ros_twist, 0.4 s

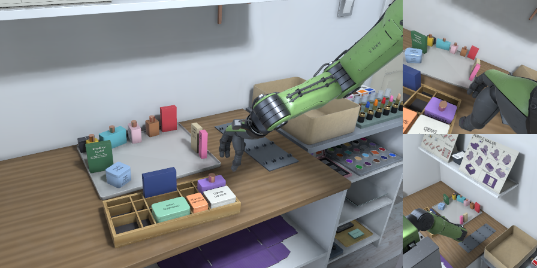R 336 -457 115, 17 -5 -98, -21 -98 1, 52, tips 15 14 125, 23 81 125, 5 81 125, -10 40 66. Base. Camera 842 240 662, -45 -75 -48, -87 50 2

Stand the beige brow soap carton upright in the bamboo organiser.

twist: {linear: {x: 0.000, y: -0.195, z: 0.008}, angular: {x: -0.22, y: 0.10, z: -0.92}}
gripper: {position: 0.034}
thumb: {thumb_x: 0.000, thumb_y: 0.009, thumb_z: -0.002}
index: {index_x: -0.002, index_y: -0.008, index_z: -0.001}
middle: {middle_x: 0.000, middle_y: -0.008, middle_z: -0.001}
ring: {ring_x: 0.000, ring_y: 0.000, ring_z: 0.000}
cmd_vel: {linear: {x: 0.000, y: 0.000}, angular: {z: 0.000}}
